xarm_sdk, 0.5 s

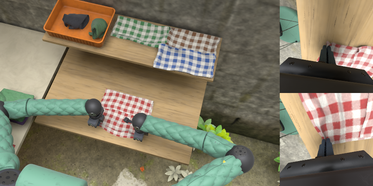R 575 -157 14, 0 0 -100, 100 1 0, 2. L 582 95 14, -1 -1 -100, 100 -6 -1, 2. Base. Camera -19 -317 1705, 45 12 -89, 28 -96 1
right.set_servo_cartesian([575.3, -156.8, 13.6, -180.0, 0.2, 90.6])
right.set_gripper_position(18)
left.set_servo_cartesian([581.9, 94.9, 13.8, -179.7, 0.4, 86.7])
left.set_gripper_position(18)
base.move(0.0, 0.0, 0.0)

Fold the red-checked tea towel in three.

right.set_servo_cartesian([575.6, -157.3, 11.3, -180.0, 0.2, 90.5])
right.set_gripper_position(11)
left.set_servo_cartesian([582.5, 94.8, 11.4, -179.8, 0.4, 86.7])
left.set_gripper_position(13)
